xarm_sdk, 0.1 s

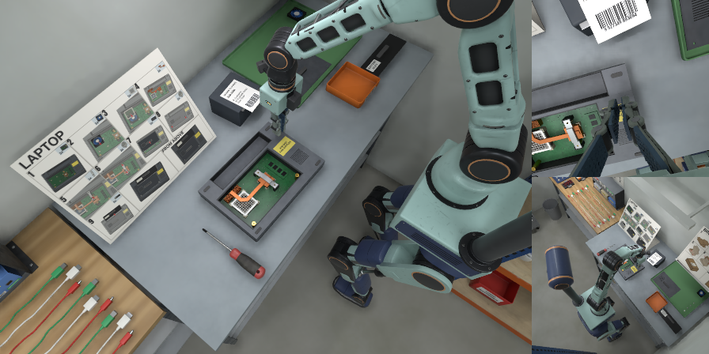R 486 109 84, 0 0 -100, -5 -100 0, 7. Base. Camera 179 574 884, 27 -36 -89, -79 -61 0
arm.set_servo_cartesian([485.9, 108.6, 84.5, 179.9, 0.3, -2.8])
arm.set_gripper_position(45)
base.move(0.0, 0.0, 0.0)

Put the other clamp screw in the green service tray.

arm.set_servo_cartesian([493.9, 55.4, 84.5, 179.6, 0.2, -2.8])
arm.set_gripper_position(2)
base.move(-0.1, 0.2, 0.0)
